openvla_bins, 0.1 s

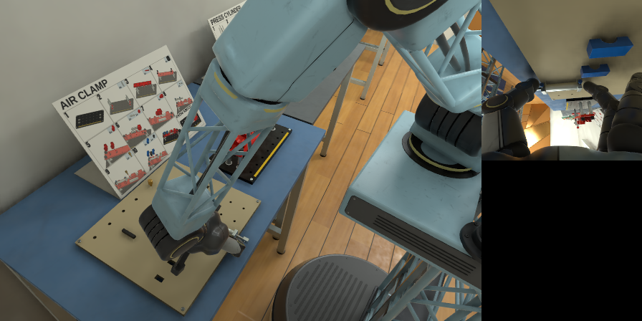R -56 178 780, 21 24 95, -82 -49 31, 85, tips 0 -55 175, 30 123 159, 0 53 178, -30 122 159. Camera 1547, 5 -73 -68

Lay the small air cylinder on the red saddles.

128 128 128 128 128 128 143 128 129 128 128 127 129 128 128 128 128 128 128
